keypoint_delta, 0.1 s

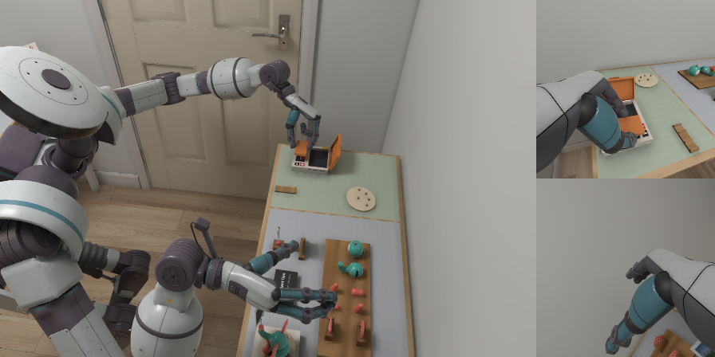R 80 766 471, 89 20 41, 43 -8 -90, 119, tips 21 -14 152, 30 130 154, 6 130 155. L 116 1018 1123, -8 84 -54, -99 0 16, 20, tips 22 -29 153, 23 -83 155, 9 -54 85. Base. Camera 1874, 0 73 69, 100 0 0

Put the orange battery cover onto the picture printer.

R500500500t500500500i500500500 L501510500515500497485501502t501495499i501505499m500500501 B500500500
